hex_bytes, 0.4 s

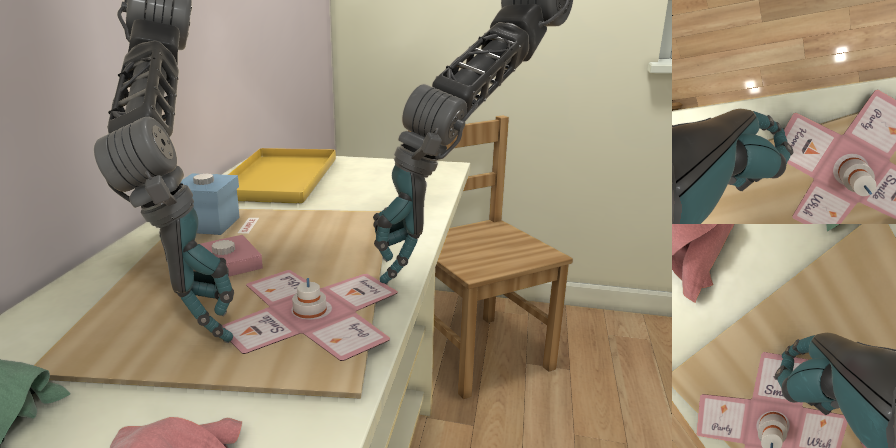R -130 374 699, 85 51 14, -50 86 -9, 0, tips 33 78 94, 31 112 120, 5 40 64, -10 38 59. L 25 377 837, -85 50 -14, -50 -86 -9, 0, tips 33 -78 94, 28 -112 120, 5 -40 64, -10 -38 59. Base. Camera 448, -1 38 93, 100 4 0

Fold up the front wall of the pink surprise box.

8F077E67D7FF89E858FFF80080080080080080080080080080080080099D9928627FE75B86DFFF800800800807813814800800800800800800800800800
